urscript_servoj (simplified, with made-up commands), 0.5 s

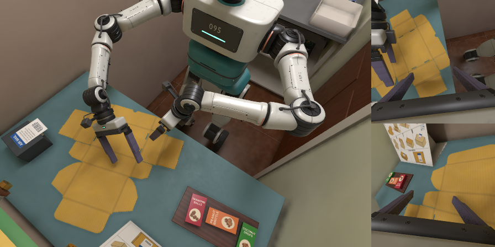R joints 78 29 -89 67 -71 42 10, 654 -39 76, 32 64 -70, 36 -76 -54, 128. L joints 93 30 -94 101 -86 65 -20, 468 4 122, 9 -37 -92, -99 0 -10, 128. Torso joints 336. Base. Camera 733 247 794, -42 -23 -88, -57 82 6
right: servoj([1.3604, 0.5029, -1.5460, 1.1636, -1.2393, 0.7311, 0.1708])
right: rq_move(0)
left: servoj([1.6284, 0.5194, -1.6404, 1.7674, -1.4965, 1.1277, -0.3562])
left: rq_move(0)
set_torso([0.336])
set_base([0.000, 0.000, 0.0000])

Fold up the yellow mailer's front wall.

right: servoj([1.4936, 0.4919, -1.6362, 1.1620, -1.5489, 1.0819, 0.3309])
left: servoj([1.6311, 0.5191, -1.6383, 1.7662, -1.4932, 1.1306, -0.3572])
set_torso([0.334])
set_base([0.000, 0.000, 0.0003])
